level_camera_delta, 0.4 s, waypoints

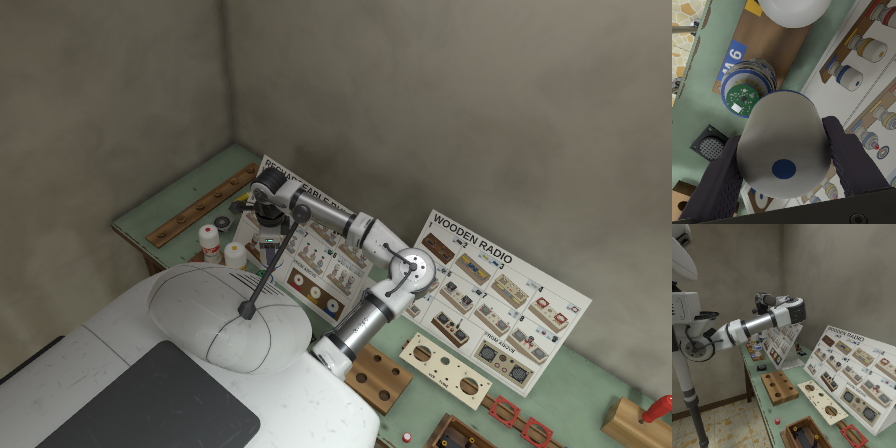R -91 1018 816, 0 100 -1, -3 1 100, 57. Base. Camera 1199, 5 74 67, 100 -7 0

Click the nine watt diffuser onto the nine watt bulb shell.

R482514469500500500490 B500499500
